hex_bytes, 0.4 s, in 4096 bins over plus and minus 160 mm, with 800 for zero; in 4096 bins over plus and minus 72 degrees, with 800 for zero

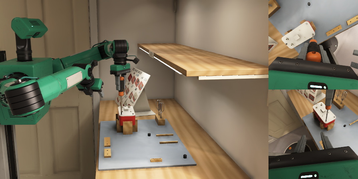R -185 325 1402, 20 64 74, 96 1 -27, 46. L -73 314 1517, 0 100 1, -59 1 -81, 33. Base. Camera 577, 0 21 98, 100 1 0

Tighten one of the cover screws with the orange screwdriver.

8018068058008008009418087F77AF8067FD56ACB0800800800
